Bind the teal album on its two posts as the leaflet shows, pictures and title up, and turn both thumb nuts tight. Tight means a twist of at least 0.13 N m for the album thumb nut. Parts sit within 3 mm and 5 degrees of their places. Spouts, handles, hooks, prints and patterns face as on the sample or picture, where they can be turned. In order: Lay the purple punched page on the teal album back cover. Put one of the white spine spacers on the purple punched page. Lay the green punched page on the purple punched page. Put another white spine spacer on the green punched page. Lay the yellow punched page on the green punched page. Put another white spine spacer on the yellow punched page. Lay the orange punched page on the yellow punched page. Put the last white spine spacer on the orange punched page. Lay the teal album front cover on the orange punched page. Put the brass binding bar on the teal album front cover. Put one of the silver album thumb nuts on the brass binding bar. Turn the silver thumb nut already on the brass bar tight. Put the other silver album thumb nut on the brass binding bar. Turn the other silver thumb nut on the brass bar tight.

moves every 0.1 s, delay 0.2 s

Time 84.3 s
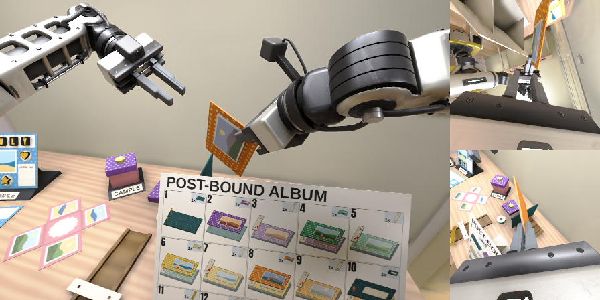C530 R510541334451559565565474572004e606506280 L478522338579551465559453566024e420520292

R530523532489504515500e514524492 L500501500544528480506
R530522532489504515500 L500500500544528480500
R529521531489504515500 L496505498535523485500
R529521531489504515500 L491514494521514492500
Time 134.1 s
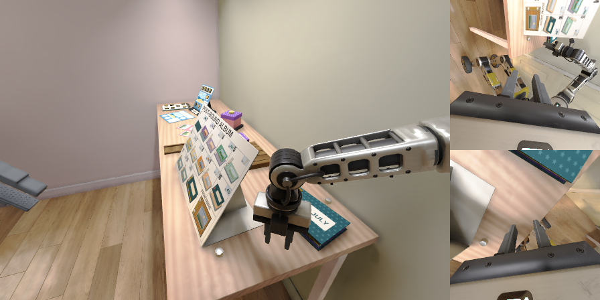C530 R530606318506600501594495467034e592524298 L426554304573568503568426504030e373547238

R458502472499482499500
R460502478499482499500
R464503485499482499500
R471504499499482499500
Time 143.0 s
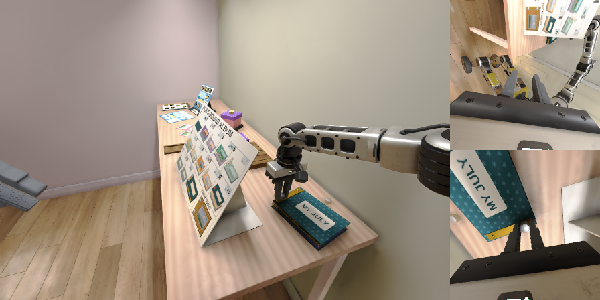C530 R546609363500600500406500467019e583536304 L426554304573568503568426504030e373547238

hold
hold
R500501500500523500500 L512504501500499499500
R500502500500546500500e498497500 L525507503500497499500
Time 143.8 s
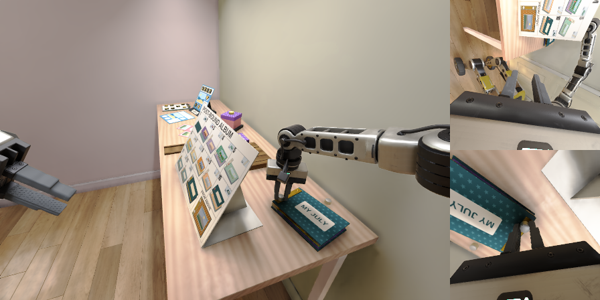C530 R546610363500600500404500529019e583536304 L438559306575566507566425506030e373548239

R500503500500555500500e498496500 L550514505501495497500
R500503500500555500500 L550514505501495497500
R500503500500555500500 L550514506501494497500
R500503500500556500500 L550515506501494497500
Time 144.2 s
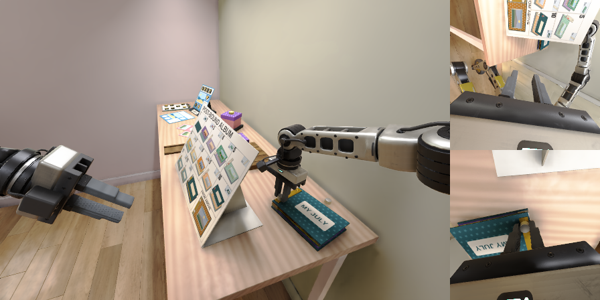C530 R546610363500600500457500590019e582535304 L460565308577563513562422510030e376554246

R500503500500556500500 L550515505501495497500
R500503500500555500500 L550515505501495497500
R500503500500555500500 L550515506501495497500
R500503500500556500500e497495501 L550515506501495497500
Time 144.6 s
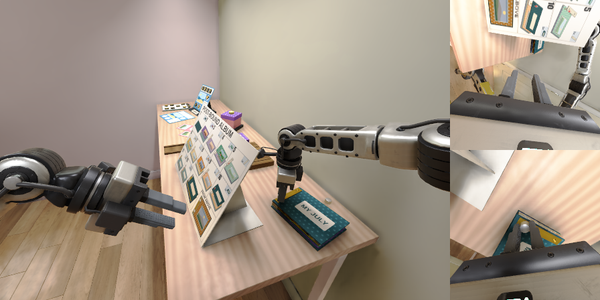C530 R546610363500600500537500593019e582534304 L482571310578559520557419513030e383562257

R500503500500556500500 L550515506501494498500
R500503500500555500500 L549515506501494498500
R500503500500555500500 L549515506501494497500
R500503500500555500500 L549516507501495497500
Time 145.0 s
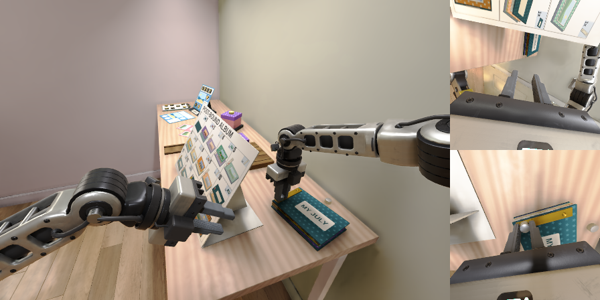C530 R546610363500600500594500535019e581532304 L504577312579555527553417516030e397571269

R500503500500555500500 L549517508501495498500
R500503500500556500500e496495501 L549517509501495498500e546518511
R501503500500556500500 L548518511500495498500e546515508
R501503500500555500500 L547519514500495498500e546513504
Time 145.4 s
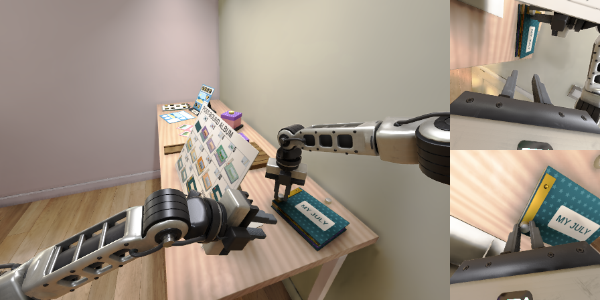C530 R546610363500600500589500455019e581531304 L526584314579552533548414519030e415581276

R501503500500555500500e500502500 L546520516501495498500e545511502
R501503500500556500500 L545520519501496499500
R501503500500556500500 L543522522500497499500
R501503500500555500500 L541522525500497499500
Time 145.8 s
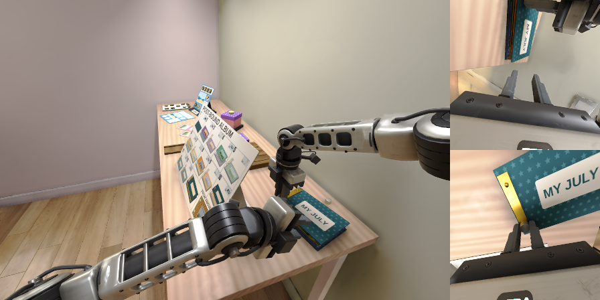C530 R546610363500600500527500404019e579529305 L547591320579548539543412521030e435586279

R501502500500555500500 L536524524
R501502500500552500500 L531524521501498500500e533493501
R501501500500533500500 L519521515e522495500
R501501499500512500500 L509518508
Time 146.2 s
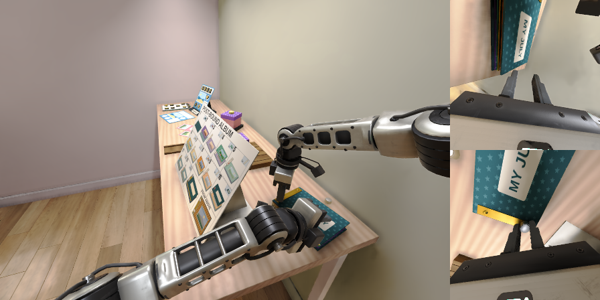C530 R546610363500600500448500414019e579528305 L564600330578547541541412522030e454586279

L502513503
R500501500 L499508502
L499504501
hold
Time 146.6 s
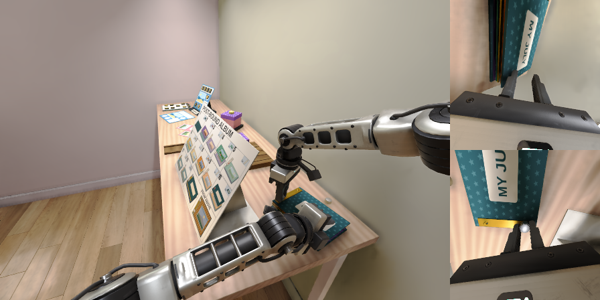C530 R546610363500600500433500426019e578527305 L568606332578546542541411522030e460585279

L499504501
hold
R500501500500499500510
R500501500500497500500
R500501500500491500500
R500500501500476500500
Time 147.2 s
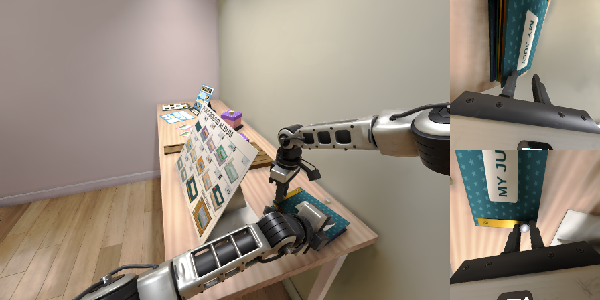C530 R546610363500600500433500426029e578527305 L568606333578546542541411522030e460585278

R501499501500461500500
R501499500500452500500
R500499500500447500500
R500500500500445500500
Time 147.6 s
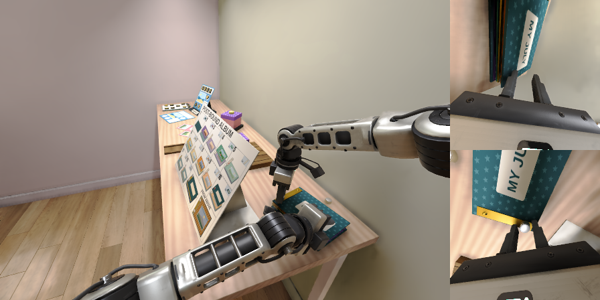C530 R546610363500600500462500408029e579528305 L568606332578546542541411522030e460585278

R500501500500445500500
R500501500500446500500
R500500501500446500500
R501500501500445500500
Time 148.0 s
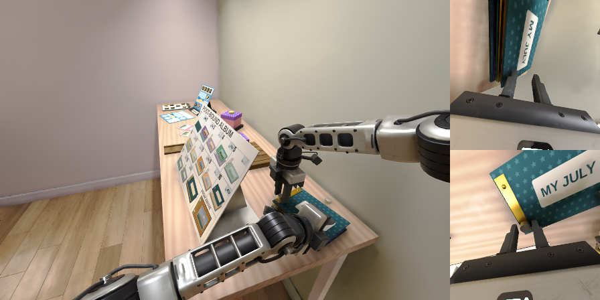C530 R546610363500600500540500409029e581530304 L568606332578546542541411522030e460585278

R500500500500445500500
R500501500500445500500e500500500
R500501500500446500500
R500500500500446500500
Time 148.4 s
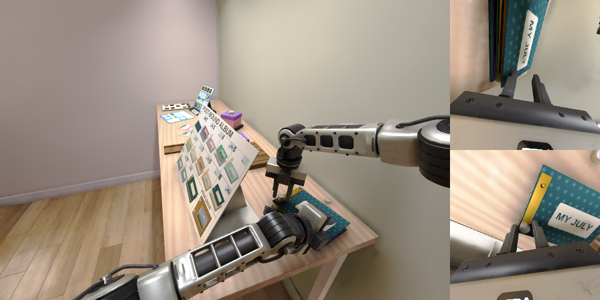C530 R546610363500600500594500467029e582533304 L568606332578546542541411522030e460585278

R500500500500445500500
R500500501500445500500
R500500500500445500500
R500500500500445500500
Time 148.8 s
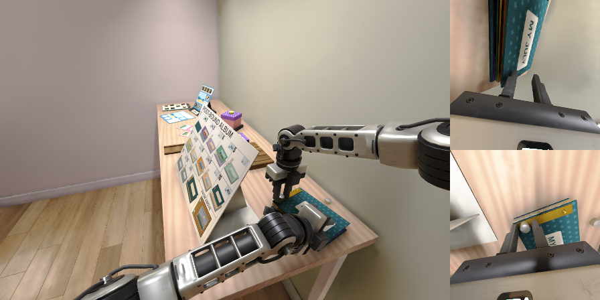C530 R546610363500600500589500546029e582534304 L568607332578546542541411522030e460585278

R501501500500446500500
R500501500500446500500
R500500500500445500500
R500500500499445500500
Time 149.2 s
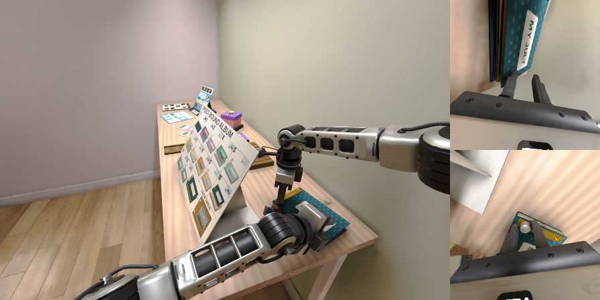C530 R546610363500600500527500596029e583535304 L568607332578546542541411522030e460585278

R500501500499445500500e498500501 Le500500501
R500501501500445500500
R500499501500445500500
R500500500500446500500
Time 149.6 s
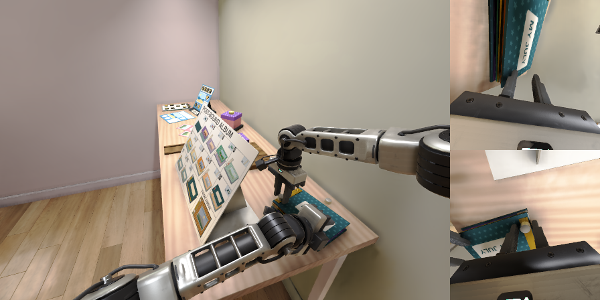C530 R546610363500600500447500585029e583536304 L568607332578546542541411522030e460585278

R500501500500446500500
R500501500500445500500
R500500500500449500500
R500500500500468500500
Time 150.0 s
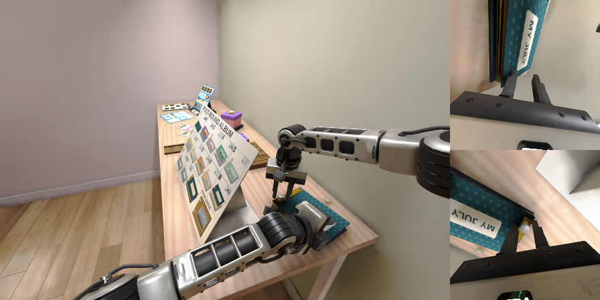C530 R546610363500600500402500520029e583537304 L568606332578546542541411522030e460585279

R501500500500492500471
R500500500500521500500
R500500501500544500500e498496502
R500500500500554500500
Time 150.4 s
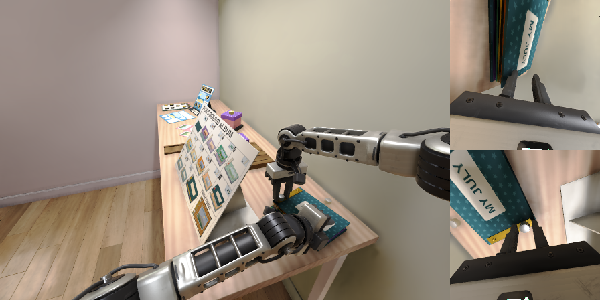C530 R546610363500600500404500473020e584538303 L568606332578546542541411522030e460585279

R500500500500555500500
R500500500500555500500
R500500501500555500500
R500500501500555500500
